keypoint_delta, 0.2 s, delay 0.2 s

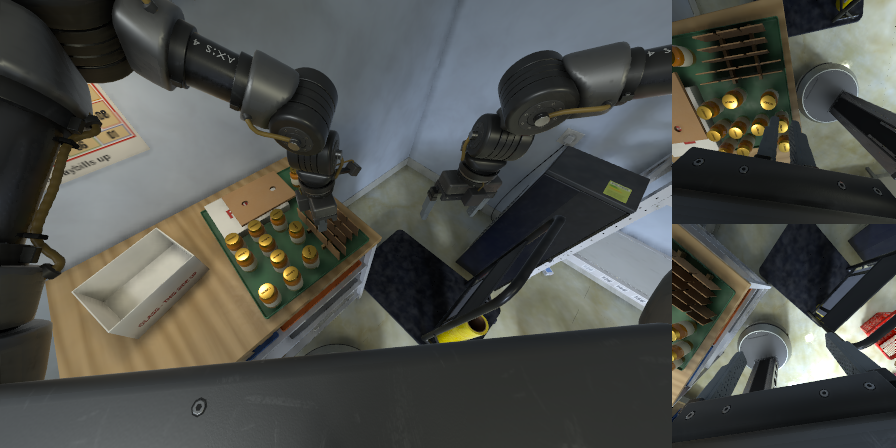R 278 437 342, 0 100 0, 100 0 8, 110. L -36 444 314, 0 100 0, 31 0 -95, 15. Base. Head -5 55. Camera 727, 0 82 57, 100 0 0

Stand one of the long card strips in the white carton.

R500500500 L492532530513500510486499494 B500500500
